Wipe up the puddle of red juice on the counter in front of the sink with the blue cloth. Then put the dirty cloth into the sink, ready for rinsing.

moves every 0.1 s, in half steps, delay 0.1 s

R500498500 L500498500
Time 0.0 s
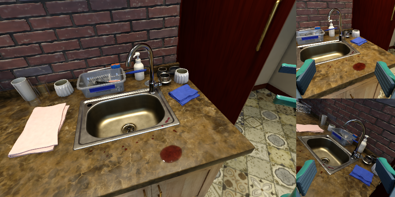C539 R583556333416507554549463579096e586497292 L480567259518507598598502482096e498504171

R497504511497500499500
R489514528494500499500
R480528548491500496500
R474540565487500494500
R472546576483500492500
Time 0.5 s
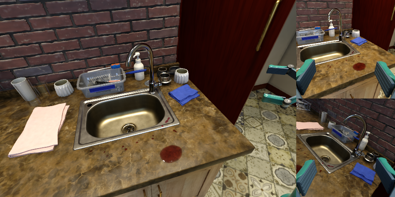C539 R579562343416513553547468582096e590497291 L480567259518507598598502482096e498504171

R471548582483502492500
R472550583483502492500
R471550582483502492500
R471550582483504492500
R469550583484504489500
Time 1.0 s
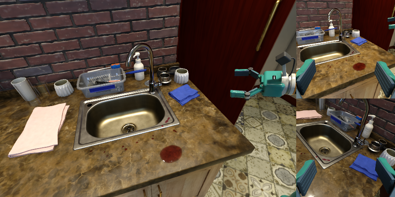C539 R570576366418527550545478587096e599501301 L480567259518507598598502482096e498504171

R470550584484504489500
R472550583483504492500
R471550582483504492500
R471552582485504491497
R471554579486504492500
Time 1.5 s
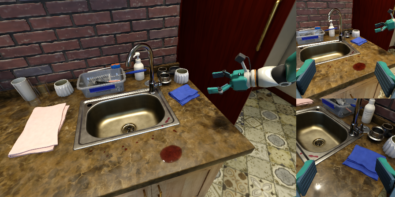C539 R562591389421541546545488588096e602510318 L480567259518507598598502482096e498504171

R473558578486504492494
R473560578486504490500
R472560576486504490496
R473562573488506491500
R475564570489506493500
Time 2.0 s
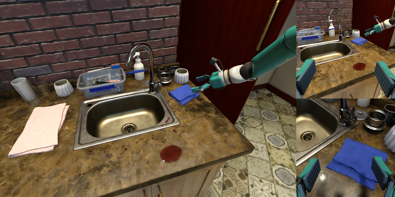C539 R554606408426552542547496588086e599521332 L480567259518507598598502482096e498504171

R480556559490504495500
R485542544492504495500
R491524527495504496500
R497506511499502498497
hold
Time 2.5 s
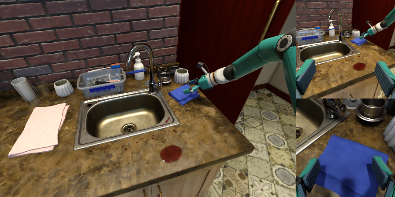C539 R550618420429559540549501587086e595535343 L480567259518507598598502482096e498504171

hold
hold
hold
hold
hold
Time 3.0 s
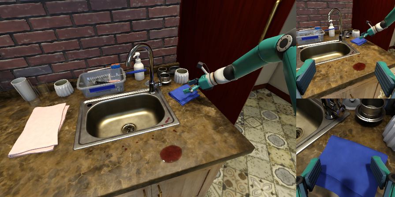C539 R550618420429558540549500587083e595535343 L480567259518507598598502482096e498504171

hold
R502496499
hold
hold
R500498500
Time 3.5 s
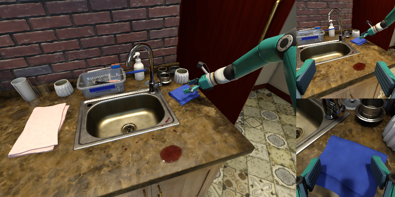C539 R550617420429558540549500587083e595535343 L480567259518507598598502482096e498504171

R494502506
R488510512
R484520517
R484526519
R488532515
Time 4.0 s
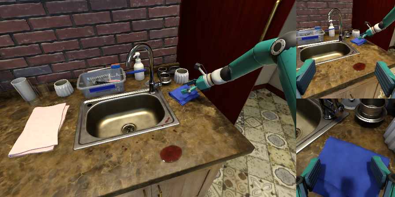C539 R547621423429559540549500587083e594538345 L480567259518507598598502482096e498504171

R493534507
R497528502
R500522500502500499494
hold
R503504498499500498490
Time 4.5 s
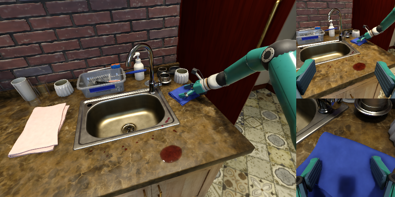C539 R546628424429558540549500587083e592545349 L480567258518507598598502482096e498504171

R506504499497500499490
R505504497497500499490
R505504497499500498490
R507502496499500498490
R505504497499500498490
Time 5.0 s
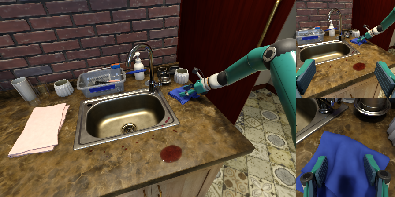C539 R547627424429558540549500587059e593544348 L480567258518507598598502482096e498504171

R503504498500500500490
R502504496500500500490
R501506497497500499490
R502506499497500499490
R502506499499500498490
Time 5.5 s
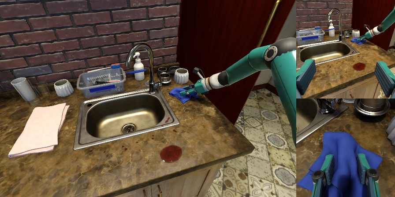C539 R547627424429558540549500587038e593544348 L480567258518507598598502482096e498504171

R502506499499500498490
R499508498499500498492
hold
hold
R502508499497500499500
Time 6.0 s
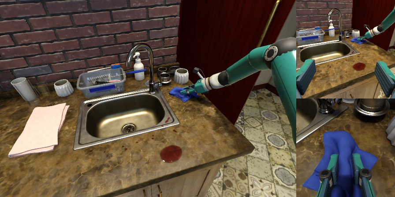C539 R547627424429558540549499587023e593544348 L480567258518507598598502482096e498504171

R502508499497500499490
R501508497497500499490
R501508497499500498491
R500508500499500498492
R500508500497500499493
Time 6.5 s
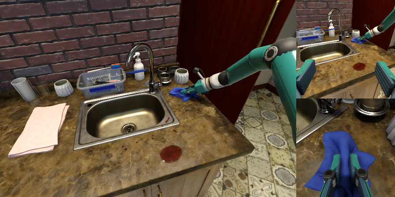C539 R547627424429558540549500587012e593544348 L480567258518507598598502482096e498504171

R501508497497500499494
R501508497499500498494
R501508497499500498494
hold
hold
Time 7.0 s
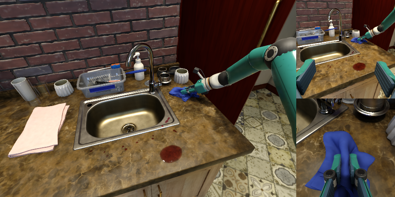C539 R547627424429558541549500587012e593544348 L480567258518507598598502482096e498504171

hold
R499488491499502498500
R498466485499504498500
R494438478500506500500
R490416469498508501500
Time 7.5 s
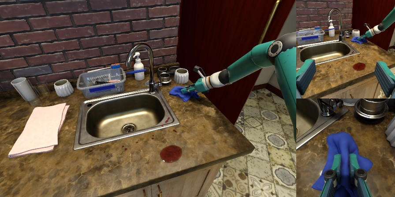C539 R547620421431558543552500585011e593536344 L480567259518507598598502482096e498504171

R489410455498506501500
R486418443501500502500
R479436428501492502500
R476452416498484501500
R474472408498478501500
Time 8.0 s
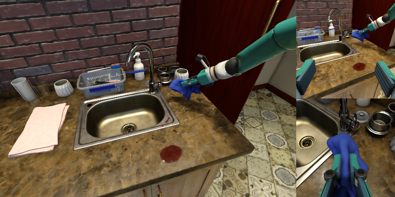C539 R542600404429558541550500587011e594517329 L480567259518507598598502482096e498504171

R472490402500472500500
R472500402500470500500
R471502400498468501500
R473504399498466501500
R473504399500466500500
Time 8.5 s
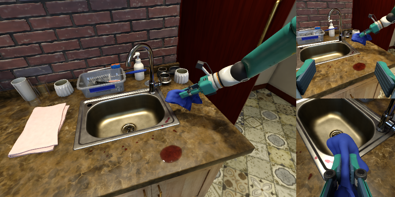C539 R534600377421558521526500597011e594511321 L480567259518507598598502482096e498504171

R471504400500468500500
R473504399498468501500
R473504399498466501500
R473504399500466500500
R474504401500468500500
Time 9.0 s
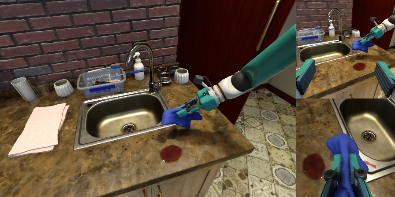C539 R526601349418558498497500600011e593507316 L480567259518507598598502482096e498504171

R474504401498468501500
R475504403498468501500
R476502409500470500500
R481500427500476500500
R486500447498482501500
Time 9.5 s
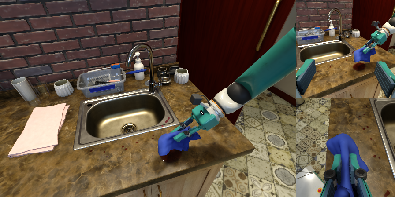C539 R519603324422558477471500596011e590506314 L480567259518507598598502482096e498504171

R495500473498490501500
R499498491
R501498497500498500500
hold
R500498500500498500500
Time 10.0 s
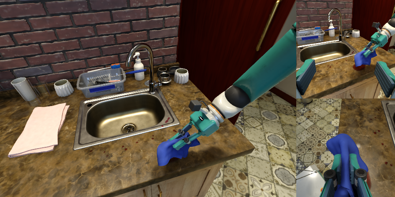C539 R519603321423557473467500595011e590506314 L480567259518507598598502482096e498504171

hold
hold
R500498500500498500500
hold
hold
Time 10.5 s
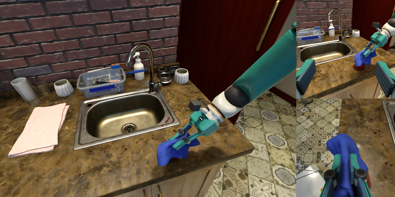C539 R519603321423557473467500594011e590506315 L480567259518507598598502482096e498504171

hold
hold
hold
hold
hold
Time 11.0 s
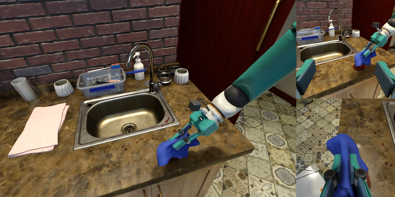C539 R518603321423557473467500594011e590506315 L480567259518507598598502482096e498504171

hold
hold
hold
hold
hold
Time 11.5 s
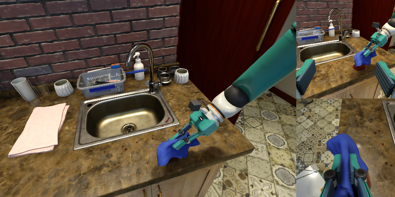C539 R519603321423557473467500594011e590506315 L480567259518507598598502482096e498504171

hold
hold
hold
hold
hold
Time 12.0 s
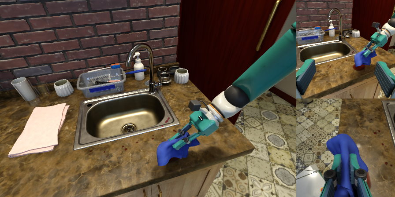C539 R519603321423557473467500594011e590506315 L480567259518507598598502482096e498504171

hold
R502520499
R502544499
R500566500
R500578500
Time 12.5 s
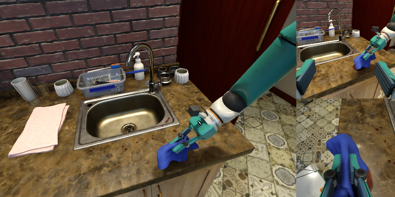C539 R518612321423557472467500594011e586512323 L480567259518507598598502482096e498504171

R502576499
R503564501
R510540508
R519518519
R529506532
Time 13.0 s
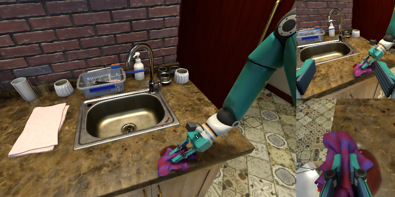C539 R520626322422556472467500594011e583524336 L480567259518507598598502482096e498504171

R531504542
R513504551
R488504550
R464502534
R448502515
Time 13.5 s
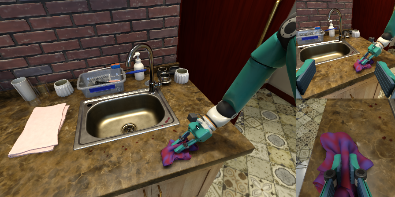C539 R522626332423557472466501594011e585525337 L480567258518507598598502482096e498504171

R445504494
R449502478
R458502462
R472502451
R502502450
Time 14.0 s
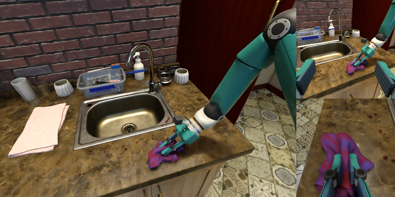C539 R509626327422557473467500594011e576525336 L480567259518507598598502482096e498504171

R528502457
R546504476
R554502497
R553502517
R548504532
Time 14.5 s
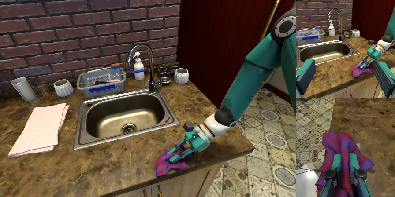C539 R520626323422556473467500594011e583524336 L480567259518507598598502482096e498504171

R537504548501502497500
R525502560501508497500
R510502574501516497500
R497502582502524496500
R490502586503528498500
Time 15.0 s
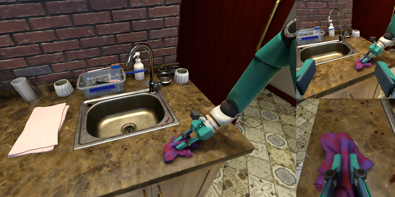C539 R525626339420557481477501597011e588524337 L480567258518507598598502482096e498504171

R488502587502530499500
R488502587502530499500
R488502587502530499500
R487500586502528499500
R487498586501526497500
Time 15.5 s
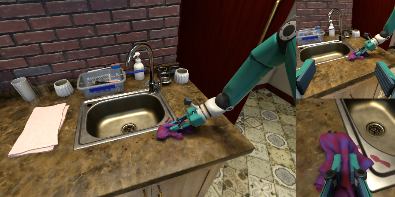C539 R522626361417556501502500600011e587527339 L480567258518507598598502482096e498504171

R489502585501524497500
R488504576502522499500
R487502548502518499500
R484496517500514500500
R477496481500510500500
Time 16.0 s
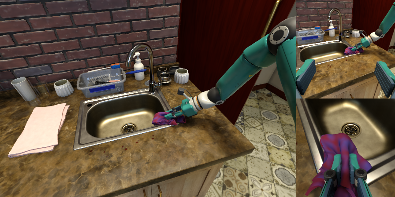C539 R518627376419557515518500598011e584529340 L480567259518507598598502482096e498504171

R468498456500508500500
R460498443500506500500
R456496436500506500500
R453500435
R448504438
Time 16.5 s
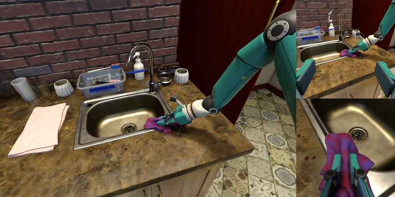C539 R509626363420557519523500597011e579526338 L480567259518507598598502482096e498504171

R443506441497498499500
R439506444497496499500
R435506448500494500500
R430504456500494500500
R427502463498494501500
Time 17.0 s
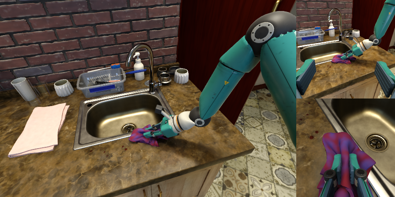C539 R493626349420557517520499598011e567526336 L480567259518507598598502482096e498504171

R426502464497492499500
R426502464497492499500
R426502464498494501500
R424502465500492500500
R423502467500492500500
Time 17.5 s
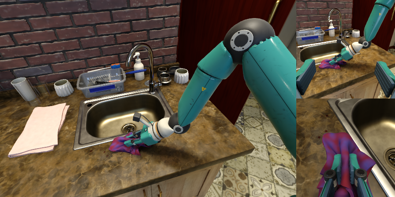C539 R471626338419557511513500599011e550528331 L480567259518507598598502482096e498504171

R423502467498492501500
R423502470498490501500 L500498500
R420502474500490500500
R421502478500490500500
R421502486500492500500
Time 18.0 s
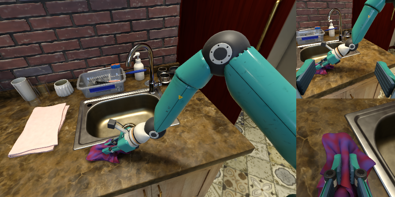C539 R452626331418557505506500600011e540532327 L480567259518507598598502482096e498504171

R423500494500492500500
R435496498
R452488502498494501500
R476464508499494503500
R497436514499494503500
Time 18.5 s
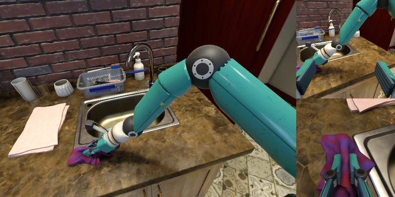C539 R436623331418557500500500600011e531537323 L480567259518507598598502482096e498504171

R506412517500494504500
R509406518500492504500
R508422516
R506444513499496503500
R503468505
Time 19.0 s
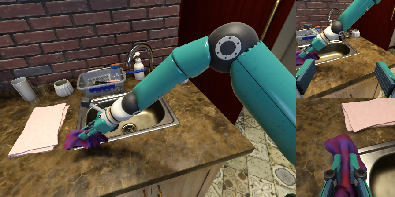C539 R437603335416555496495500600011e540526322 L480567259518507598598502482096e498504171

R501488502500498500500
hold
R501498497
hold
hold
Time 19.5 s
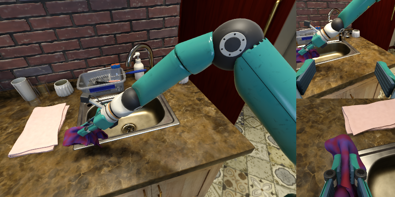C539 R437602336417555496495500600011e541526322 L480567259518507598598502482096e498504171

hold
hold
hold
hold
hold
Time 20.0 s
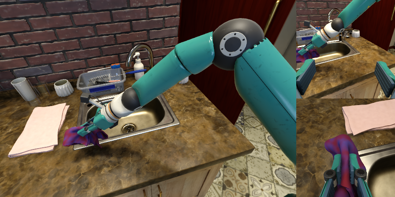C539 R437602336416555496495500600011e541526322 L480567259518507598598502482096e498504171

hold
R508498516500502500500
R515498535500504500500
R521498557499506498500
R527500570501510497500
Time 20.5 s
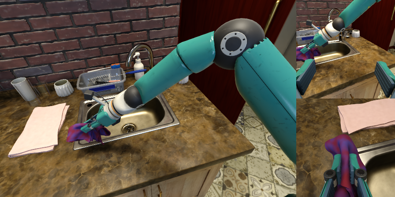C539 R440602343417555498498500600011e543526324 L480567259518507598598502482096e498504171

R533502583501514497500
R533502592501516497500
R535508594501514497500
R533520592500514496500
R525540583500514496500
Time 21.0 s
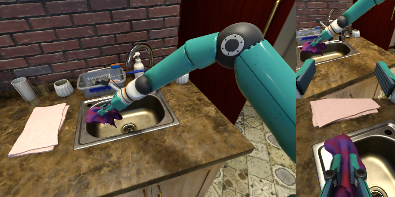C539 R449605368419558509511500599011e547531331 L480567259518507598598502482096e498504171

R514558569500512496500
R504574549500508496500
R498582532500506496500
R492586521500504496500
R492588517500502496500
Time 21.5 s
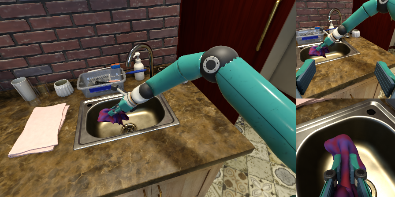C539 R450626380423562513517501598011e542547339 L480567259518507598598502482096e498504171

R491588515500504496500
R491586515500504496500
R492582514501502494500
R492576514500502496500
R493558511
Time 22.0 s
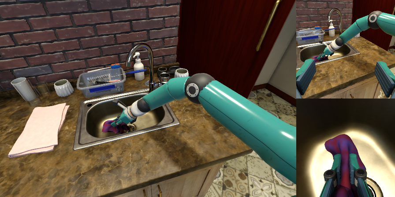C539 R448651384426566514519500598011e536568341 L480567259518507598598502482096e498504171

R495540508501502497500
R499520506
R501504502
R502496499500502500500
hold
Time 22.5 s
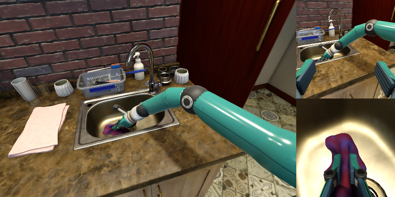C539 R447657386427566514519500598011e535575341 L480567259518507598598502482096e498504171

R500496500500502500500
R500498500500502500540
R500498500500500500540
R501498497500500500540
R502496499500502500540
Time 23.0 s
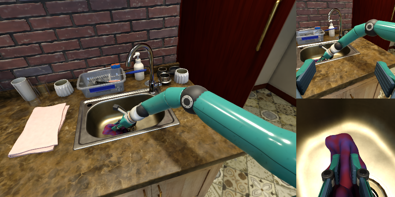C539 R447657385427567515520500598024e534574341 L480567259518507598598502482096e498504171

R500496500500500500536
hold
hold
hold
R502494499500500500503
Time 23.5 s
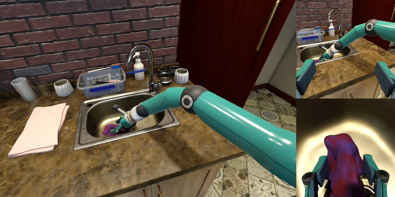C539 R447656385427567515520500598060e534574340 L480567259518507598598502482096e498504171

R505478497501502502500
R507456493500502504506
R513430490501502506500
R516412488501502506507
R517404485501500506500
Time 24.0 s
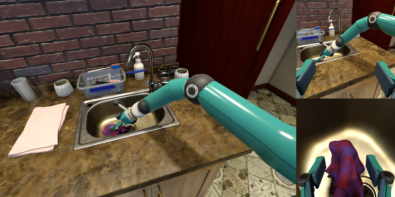C539 R450643384425563517522500598074e538560341 L480567259518507598598502482096e498504171

R517402482501500506507
R519400481500502507500
R520402478500502507507
R522406467501500506500
R523412457501498506505
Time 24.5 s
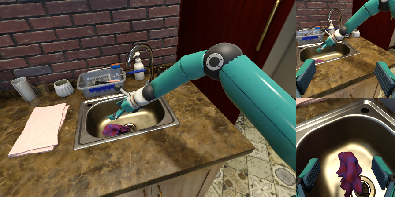C539 R455616378421558519523500597087e547537336 L480567259518507598598502482096e498504171

R526418446501498506500
R528424438501498506503
R528428435500496504500
R525434438500496504500
R520448448
